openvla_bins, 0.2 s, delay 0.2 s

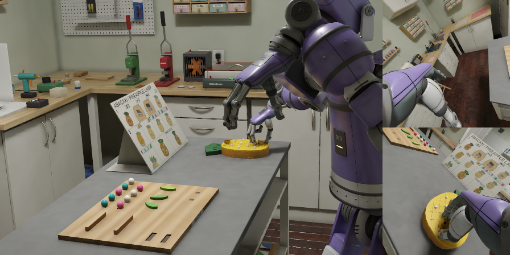R 278 55 2282, 4 97 26, -99 6 -9, 30, tips 15 24 124, 23 69 126, 6 69 125, -10 41 66. L 128 -19 1160, 4 97 26, 93 -13 35, 96, tips 15 12 123, 21 -106 124, 4 -106 125, -13 -107 122. Base. Camera 1569, -4 -96 -26

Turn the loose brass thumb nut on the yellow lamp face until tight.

128 128 128 129 133 128 62 128 131 128 128 123 128 128 124 128 128 128 128 128 128 128 128 128 128 255 128 128 128 128 128 128 128 128 128 128 128 128 128 128 128
